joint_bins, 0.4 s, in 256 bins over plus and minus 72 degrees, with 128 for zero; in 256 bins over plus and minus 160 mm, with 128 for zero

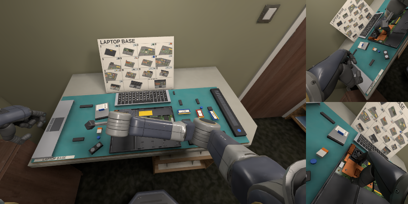R joints -5 52 -72 93 14 -99 77, 436 95 887, 0 1 -100, 100 1 0, 49, tips 15 16 124, 24 79 126, 6 79 126, -10 42 56, -22 42 51. L joints 104 76 -67 118 97 -81 -13, 349 358 1040, 0 0 -100, -91 42 0, 13, tips 18 -27 107, 18 -67 108, 6 -44 74, -10 -40 66, -21 -39 60. Torso joints 572. Base. Camera 110 -5 1429, 65 -6 -76, -9 -100 0

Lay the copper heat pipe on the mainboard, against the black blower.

128 128 128 128 128 128 128 153 128 116 129 128 137 128 128 137 129 128 128 128 128 128 128 128 128 128 128 128 128 128 35 128 128 128 128 128 128 128 128 128 128 128 128 128 128 128 128 128 128 128
